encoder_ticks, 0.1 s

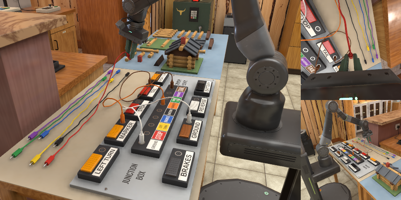R joints 6 31 87 -5 47 -77, 580 -129 186, 24 -8 -97, 93 -26 25, 13. Torso joints 369. Base. Camera 181 868 532, 26 -85 -46, -95 -30 0
2111,2401,3043,1995,2585,1174,13,369,0,0,2048

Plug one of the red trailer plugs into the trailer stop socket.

2134,2365,3065,2177,2597,1089,0,369,0,0,2048
